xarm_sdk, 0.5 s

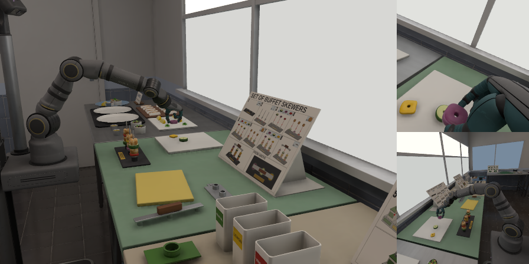R 602 -32 120, 3 42 -91, 100 -5 1, 20, tips 13 15 104, 13 59 106, 6 37 58. Base. Camera 193 -1538 473, 32 91 -25, 94 -33 -1
arm.set_servo_cartesian([601.5, -32.5, 120.4, 179.5, -25.0, 87.5])
arm.set_gripper_position(212)
arm.move_thumb(12.9, 15.4, 104.4)
arm.move_index(12.6, 59.1, 105.5)
arm.move_middle(5.6, 37.2, 58.2)
base.move(0.0, 0.0, 0.0)

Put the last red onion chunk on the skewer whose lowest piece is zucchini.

arm.set_servo_cartesian([496.6, -91.8, 166.8, 180.0, -25.3, 90.0])
arm.set_gripper_position(56)
arm.move_thumb(13.0, 20.5, 103.8)
arm.move_index(13.7, 53.3, 104.8)
arm.move_middle(5.6, 37.2, 58.1)
base.move(0.2, 0.1, 0.0)
